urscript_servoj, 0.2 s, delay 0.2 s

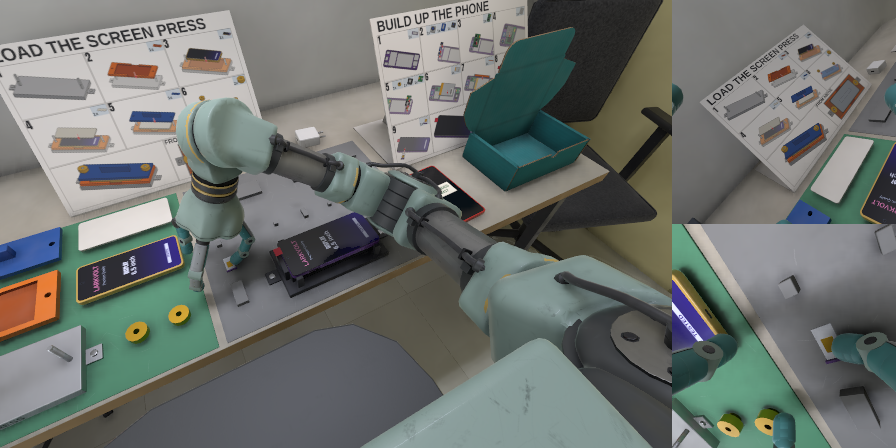R joints 61 15 -53 104 118 -129 -91, 466 14 831, 0 34 -94, -86 -49 -17, 74, tips 0 -45 147, 39 23 146, -39 23 147. L joints 21 83 -19 126 -74 11 -117, 503 277 1045, 75 -66 -6, -66 -75 -1, 142, tips 0 82 147, 71 -41 147, -71 -41 147. Torso joints 255. Base. Head -27 49. Camera 94 -34 1288, 58 -30 -76, -45 -89 0
servoj([1.0581, 0.2659, -0.9208, 1.8123, 2.0522, -2.2525, -1.5806]) # right
rq_move(122) # right
set_thumb([0.000, -0.045, 0.147]) # right
set_index([0.039, 0.023, 0.146]) # right
set_middle([-0.039, 0.023, 0.147]) # right
servoj([0.3629, 1.4486, -0.3395, 2.1929, -1.2865, 0.1835, -2.0356]) # left
rq_move(0) # left
set_thumb([0.000, 0.082, 0.147]) # left
set_index([0.071, -0.041, 0.147]) # left
set_middle([-0.071, -0.041, 0.147]) # left
set_torso([0.255])
set_base([0.000, 0.000, 0.0000])
set_head([-0.4722, 0.8558])

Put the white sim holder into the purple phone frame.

servoj([1.1633, 0.2856, -1.0466, 1.8449, 2.0687, -2.2519, -1.3308]) # right
rq_move(173) # right
set_thumb([0.000, -0.030, 0.133]) # right
set_index([0.026, 0.015, 0.133]) # right
set_middle([-0.026, 0.015, 0.133]) # right
servoj([0.3625, 1.4498, -0.3394, 2.1938, -1.2863, 0.1823, -2.0347]) # left
set_base([0.000, 0.000, -0.0001])
set_head([-0.4735, 0.8558])
